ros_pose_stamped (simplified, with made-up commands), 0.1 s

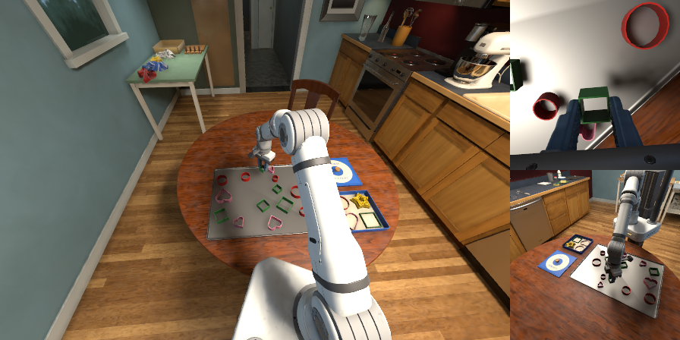R 601 340 834, 0 0 -100, 34 94 0, 29. Base. Camera -3 176 1517, 62 22 -75, 33 -94 0
pose: {position: {x: 0.6008, y: 0.3400, z: 0.8345}, orientation: {x: 0.175, y: 0.985, z: 0.000, w: 0.002}}
gripper: {position: 0.0293}
base: {forward: 0.0000, left: 0.0000, turn_left: 0.000}

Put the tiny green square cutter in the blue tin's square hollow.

pose: {position: {x: 0.5936, y: 0.2910, z: 0.8382}, orientation: {x: 0.136, y: 0.991, z: 0.000, w: 0.002}}
gripper: {position: 0.0255}
base: {forward: 0.0002, left: 0.0000, turn_left: 0.000}
